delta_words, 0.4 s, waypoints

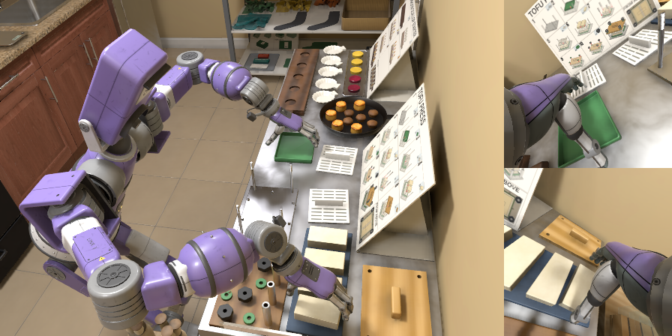R 61 869 545, 0 100 0, 94 1 -34, 96, tips 15 -18 120, 21 111 121, 4 112 122, -12 112 119. L 41 889 1130, 3 100 -1, -98 3 21, 96, tips 15 32 111, 21 -125 111, 4 -126 112, -13 -127 108. Base. Camera 936, -7 65 76, 99 10 0

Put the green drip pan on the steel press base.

R right 0t500499500i500500500m500500500r500500500 L right 2 away 9t500500500i500500500m500500500 B500500500
